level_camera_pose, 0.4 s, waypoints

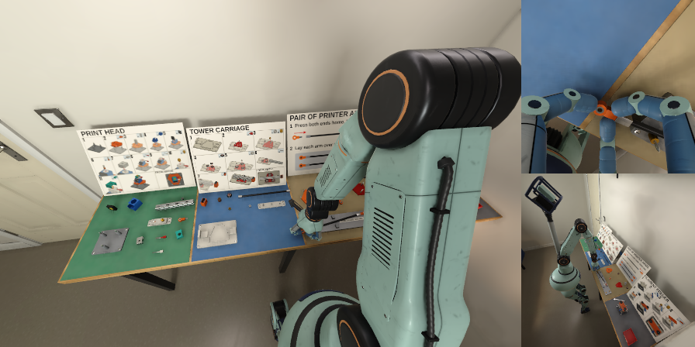R 179 689 272, 0 100 0, 97 0 23, 17, tips 0 -22 135, 12 6 132, -12 6 132. Base. Head -8 50. Camera 696, 0 77 64, 100 0 0
R545672318500600500597500523017t500500500i500500500m500500500 B500500500 E500500

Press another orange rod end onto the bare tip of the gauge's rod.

R543672318500600500596500528000t500509496i499500500m501500499 E501500
